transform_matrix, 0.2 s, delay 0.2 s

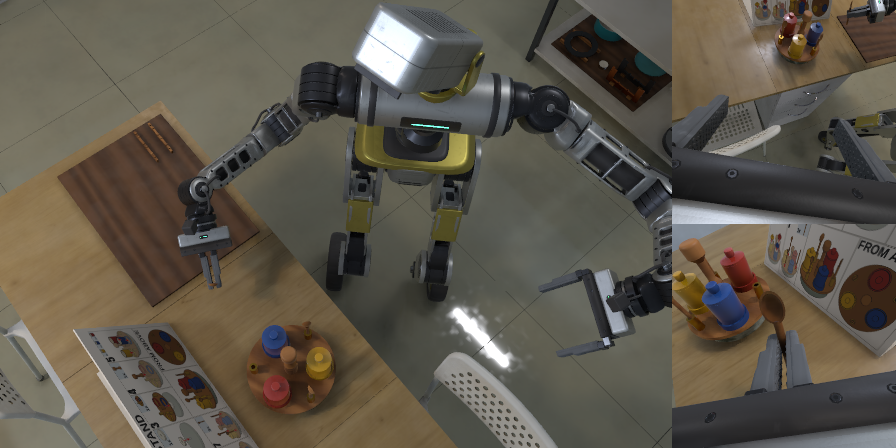R 378 -427 132, 84 29 -46, 33 -95 -1, 7. L 467 248 380, 16 -75 -65, -97 -24 3, 110. Base. Camera 864 -127 1511, -43 -3 -90, -10 99 2
right matrix: 0.437 0.326 0.838 0.378 0.142 -0.945 0.294 -0.427 0.888 -0.010 -0.459 0.132; gripper: 0.007
left matrix: 0.184 -0.969 0.165 0.467 -0.620 -0.244 -0.746 0.248 0.763 0.035 -0.645 0.380; gripper: 0.110
base: 0.000 0.000 0.000

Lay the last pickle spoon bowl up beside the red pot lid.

right matrix: 0.122 0.592 0.797 0.477 0.083 -0.806 0.586 -0.361 0.989 -0.005 -0.148 0.145; gripper: 0.000
left matrix: 0.184 -0.969 0.165 0.467 -0.619 -0.244 -0.746 0.248 0.763 0.035 -0.645 0.380
